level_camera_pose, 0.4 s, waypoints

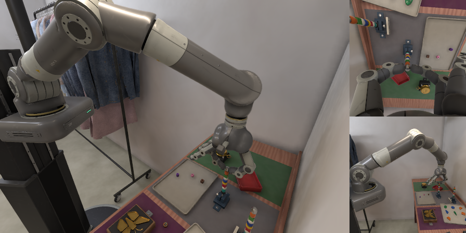R 175 394 415, 0 100 0, -76 0 65, 13, tips 0 -19 158, 30 121 160, 0 17 160, -30 125 157. Base. Camera 1431, 0 42 91, 100 0 0
R544599354500600500424500565013t500500500i500500500m500500500r500500500 B500500500

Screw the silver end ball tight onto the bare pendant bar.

R544599354500600500422500563000t500506496i500499501m500489494r500495504
